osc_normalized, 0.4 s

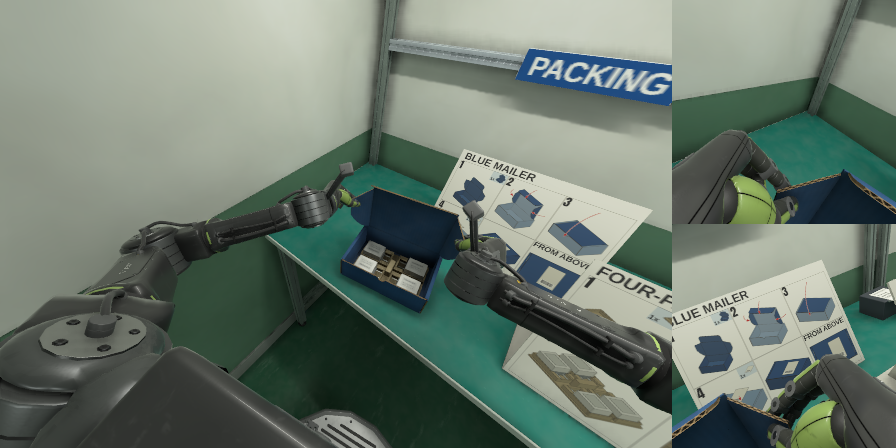R 562 -66 190, 65 39 -65, 52 -86 0, 0, tips 16 36 122, 25 47 124, 6 48 123, -10 41 58, -22 41 52. L 585 221 190, 58 -49 -65, -65 -76 -1, 0, tips 15 -40 123, 17 -51 125, 6 -44 65, -10 -41 57, -22 -41 52. Base. Camera 96 38 626, 63 31 -71, 45 -89 0

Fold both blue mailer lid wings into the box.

[-0.036, 0.181, 0.001, 0.004, 0.011, -0.190, 1.00, 0.000, 0.000, 0.000, 0.000, 0.000, 0.000, 0.003, 0.011, 0.009, 0.000, 0.000, 0.000, -0.002, 0.008, -0.007, -0.065, -0.172, 0.004, 0.000, 0.005, 0.178, 1.00, -0.001, -0.006, -0.006, 0.000, -0.006, 0.006, 0.000, -0.006, -0.005, 0.001, -0.013, -0.007, -0.002, -0.006, -0.001, 0.000, 0.000, 0.000]
